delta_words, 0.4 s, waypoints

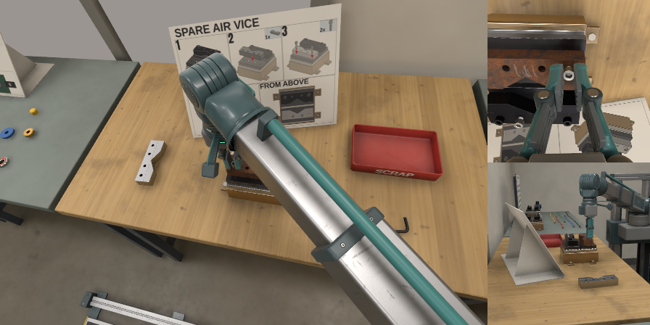R -88 511 322, 0 100 0, -99 0 16, 10. Base. Camera 638, -11 84 52, 99 12 0

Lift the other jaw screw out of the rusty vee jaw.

R right 0 ccw 58 close 10 B499500500
